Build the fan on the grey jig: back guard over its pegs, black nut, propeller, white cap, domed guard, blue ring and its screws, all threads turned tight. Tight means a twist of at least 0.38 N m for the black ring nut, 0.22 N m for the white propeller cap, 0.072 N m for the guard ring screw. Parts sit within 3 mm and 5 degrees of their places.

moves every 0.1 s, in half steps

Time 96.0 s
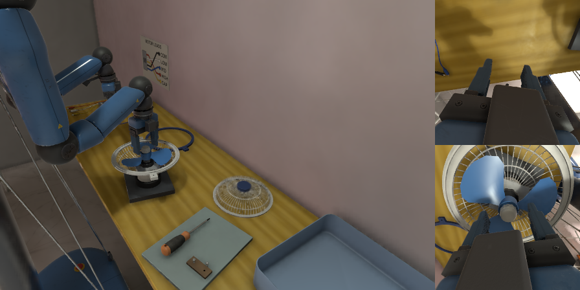C530 R443635474500600500439500421072e404596407 L395628538506600505526504403055e335596486

R520464498499492497500
R531472495498488496500
R534484495498490496500
R534494495497490498500
R544502494498484496500
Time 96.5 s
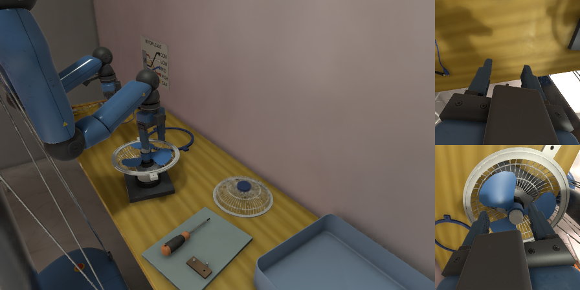C530 R452630473503600498448500415072e407596410 L395628538506600505526504403055e335596486

R565506493497478493500
R589514488496472491500
R606520487496466488500
R616524486496462488500
R618526487497460489500
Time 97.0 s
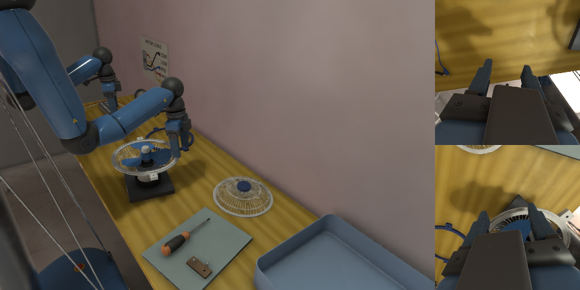C530 R479636470512599497476500403072e415594416 L395628538506600505526504403055e335596486

R617528489498462487500
R615530488499462486500
R613534487499462486500
R612536488502462485500
R613536491504462486500
